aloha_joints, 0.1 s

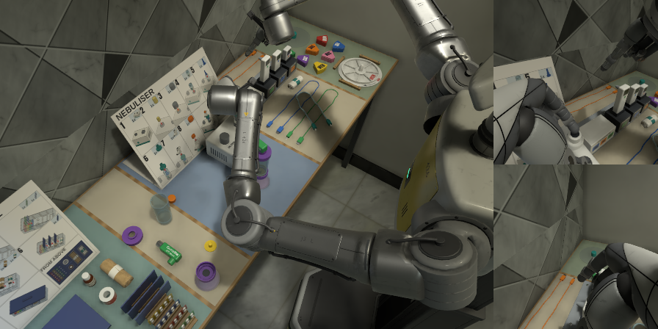R joints 96 76 -104 96 -123 81 -24, 677 -482 1111, 56 -8 -82, -15 -99 0, 65, tips 10 -5 134, 16 107 135, 7 47 80, -11 43 71. L joints 66 10 -54 81 62 -52 49, 636 -262 1067, -34 -50 -79, -80 60 -3, 20, tips 14 -25 134, 16 -76 135, 7 -47 80, -11 -44 71. Torso joints 802. Base. Camera 331 572 1915, 19 -56 -81, -94 -35 2
[1.157, 0.167, -0.946, 1.418, 1.088, -0.910, 0.858, 0.20, 0.014, -0.025, 0.134, 0.016, -0.076, 0.135, 0.007, -0.047, 0.080, -0.011, -0.044, 0.071, 1.667, 1.328, -1.807, 1.676, -2.152, 1.411, -0.410, 0.63, 0.010, -0.005, 0.134, 0.016, 0.107, 0.135, 0.007, 0.047, 0.080, -0.011, 0.043, 0.071, 0.802, 0.000, 0.000, 0.000]

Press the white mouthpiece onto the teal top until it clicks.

[1.158, 0.166, -0.946, 1.415, 1.087, -0.908, 0.855, 0.20, 0.014, -0.025, 0.134, 0.015, -0.075, 0.135, 0.006, -0.047, 0.080, -0.011, -0.044, 0.071, 1.673, 1.276, -1.788, 1.701, -2.153, 1.433, -0.393, 0.51, 0.012, 0.005, 0.134, 0.016, 0.097, 0.135, 0.007, 0.047, 0.080, -0.011, 0.044, 0.071, 0.802, 0.000, 0.000, 0.000]
